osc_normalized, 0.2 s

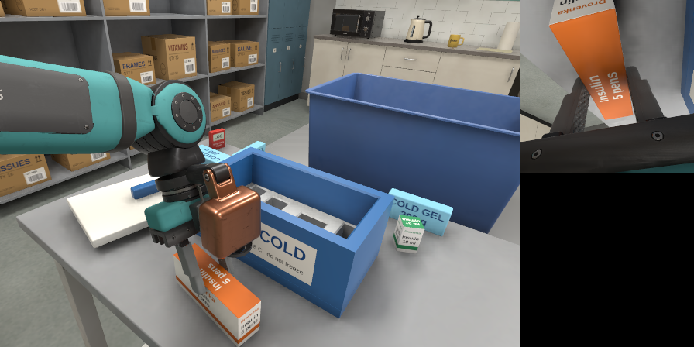R 349 -80 59, -4 -40 -91, 99 -10 0, 39. Camera 134 -327 399, 69 54 -48, 64 -77 4

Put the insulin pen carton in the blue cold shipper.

[0.020, 0.005, 0.202, 0.000, 0.002, 0.030, 0.37]
